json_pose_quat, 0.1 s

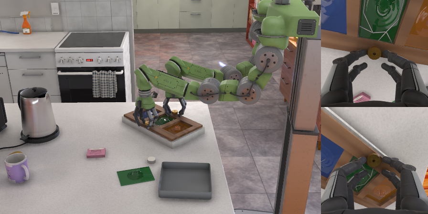R 500 -2 62, 0 0 -100, -100 -5 0, 36, tips 19 -26 146, 18 26 147, -18 25 147, -18 -25 147. L 619 140 62, 0 0 -100, -89 46 0, 37, tips 18 27 147, 18 -26 147, -18 -26 146, -18 26 146. Base. Camera 229 1769 918, 17 -89 -42, -98 -19 -1
{"right": {"position": [0.500, -0.002, 0.062], "rotation": [0.002, 0.725, -0.688, -0.001], "gripper": 0.036, "thumb": [0.019, -0.026, 0.146], "index": [0.018, 0.026, 0.147], "middle": [-0.018, 0.025, 0.147], "ring": [-0.018, -0.025, 0.147]}, "left": {"position": [0.619, 0.140, 0.062], "rotation": [0.002, 0.519, -0.855, 0.000], "gripper": 0.037, "thumb": [0.018, 0.027, 0.147], "index": [0.018, -0.026, 0.147], "middle": [-0.018, -0.026, 0.146], "ring": [-0.018, 0.026, 0.146]}, "base": [0.000, 0.000, 0.000]}

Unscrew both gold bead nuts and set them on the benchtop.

{"right": {"position": [0.509, -0.004, 0.063], "rotation": [0.002, 0.526, -0.850, -0.001], "middle": [-0.018, 0.026, 0.147], "ring": [-0.018, -0.026, 0.147]}, "left": {"position": [0.625, 0.134, 0.062], "rotation": [0.003, 0.289, -0.957, -0.001], "thumb": [0.018, 0.026, 0.147]}}
